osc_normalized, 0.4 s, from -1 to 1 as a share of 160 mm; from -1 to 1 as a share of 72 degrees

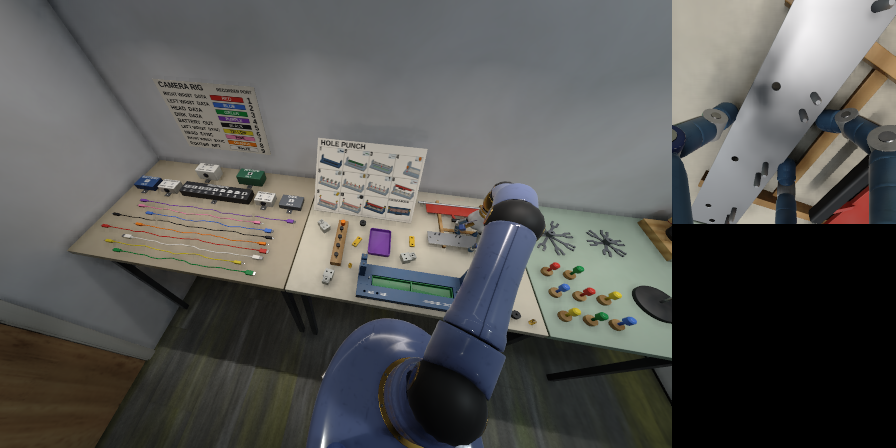R 632 -254 23, 4 -1 -100, 100 3 4, 66, tips 0 -52 147, 34 20 146, -26 18 148. Base. Camera 14 164 790, 61 11 -79, 18 -98 0

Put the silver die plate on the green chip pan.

[0.000, 0.000, 0.000, 0.000, 0.000, 0.000, 0.63, 0.000, 0.210, -0.059, -0.211, -0.123, -0.116, 0.200, -0.117, -0.138, 0.000, 0.000, 0.000]
